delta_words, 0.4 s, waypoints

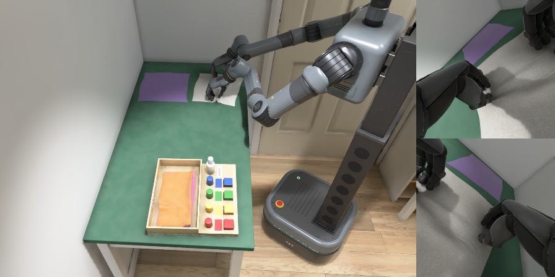R 62 1034 1467, -1 100 0, -99 -1 12, 21, tips 17 29 123, 25 66 125, 6 66 125, -14 66 121. L 43 1035 1300, -1 100 0, 99 1 -13, 15, tips 17 -32 122, 25 -62 124, 6 -65 124, -14 -66 121. Base. Camera 1051, 0 72 69, 100 0 0

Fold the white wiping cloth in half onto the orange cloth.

R right 2 down 8 away 1 tipright 1 open 5t500494501i500499500m500499500r500500500 L down 8 near 1 tipaway 0 open 21t499515502i501488502m500496502r500499500 B500500500
